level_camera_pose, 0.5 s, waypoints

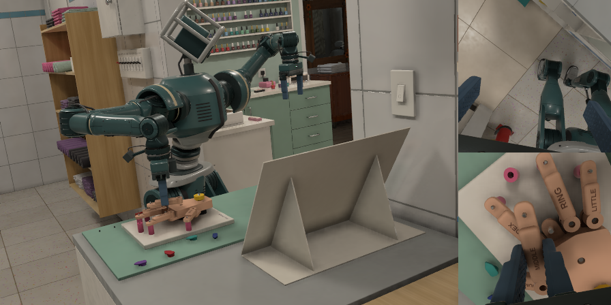R -227 427 1352, 0 100 -1, -13 1 99, 19. L 226 251 1996, 0 100 0, -58 0 -81, 110. Base. Camera 529, -2 22 97, 99 11 0
R443607588500600499487501599019 L556563749500600500442500419110 B500500500

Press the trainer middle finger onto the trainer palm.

R433609588499600500450500587000
